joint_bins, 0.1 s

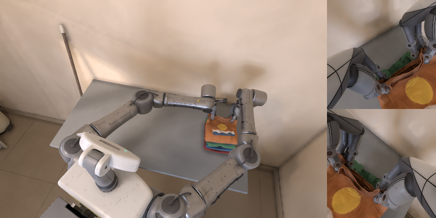R joints 76 43 -52 54 89 -87 -4, 774 -283 118, -43 -2 -90, 76 53 -37, 1, tips 16 38 135, 25 54 136, 2 56 137, -11 50 131. L joints 91 9 -72 59 74 -77 88, 730 -179 118, -30 -31 -90, -91 -20 37, 1, tips 16 -38 136, 26 -56 136, 1 -56 136, -11 -46 129. Torso joints 688. Base. Camera -44 -275 1104, 54 31 -79, 51 -86 1

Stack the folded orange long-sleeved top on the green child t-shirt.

127 128 128 129 128 129 128 0 128 128 128 128 128 128 128 128 128 128 128 128 127 128 128 129 127 129 129 0 128 128 128 128 128 128 128 128 128 128 128 128 128 128 128 128
